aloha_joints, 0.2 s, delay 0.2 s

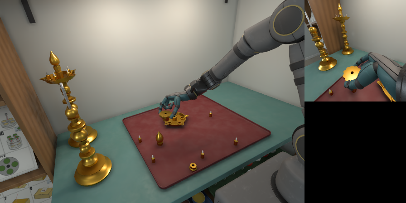R joints 13 23 12 114 77 50 -63, 478 161 1021, -27 71 -65, 94 34 -1, 31, tips 12 8 105, 13 67 105, 6 37 54. Torso joints 588. Base. Camera -24 417 1378, 82 -33 -47, -42 -90 -10
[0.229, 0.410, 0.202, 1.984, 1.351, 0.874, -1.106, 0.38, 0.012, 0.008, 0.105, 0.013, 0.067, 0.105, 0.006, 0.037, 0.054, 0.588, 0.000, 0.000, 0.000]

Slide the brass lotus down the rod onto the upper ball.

[0.047, 0.359, 0.231, 1.712, 1.181, 0.769, -0.632, 0.20, 0.013, 0.020, 0.104, 0.014, 0.055, 0.104, 0.006, 0.037, 0.053, 0.588, 0.000, 0.000, 0.000]
